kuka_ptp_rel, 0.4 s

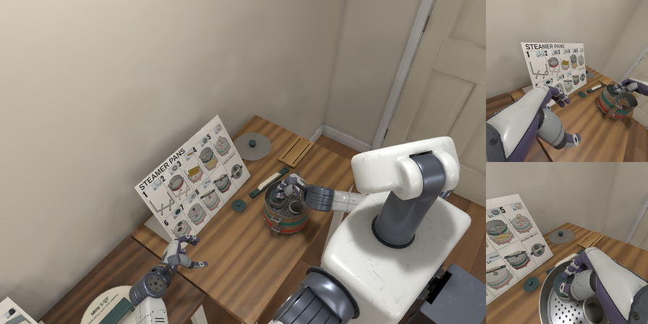R joints 0 30 -36 129 -20 -81 113, 471 -167 134, 53 37 -76, 58 -82 0, 2, tips 15 33 124, 16 57 126, 6 44 65, -10 42 58, -22 41 53. L joints 13 62 -25 108 106 -47 6, 460 202 202, -26 -72 -65, -94 34 0, 65, tips 14 -7 124, 24 -86 125, 6 -86 125, -10 -41 66, -21 -39 60. Torso joints 851. Base. Camera -30 459 1233, 48 -44 -76, -70 -71 -3

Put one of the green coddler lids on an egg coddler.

R: PTP_REL {A1 -0.45, A2 0.00, A3 -0.06, A4 -0.56, A5 -0.42, A6 0.81, A7 0.41}
R: GRIP(0.0)
L: PTP_REL {A1 0.01, A2 0.03, A3 -0.03, A4 0.11, A5 -0.09, A6 0.06, A7 0.12}
L: GRIP(64.7)
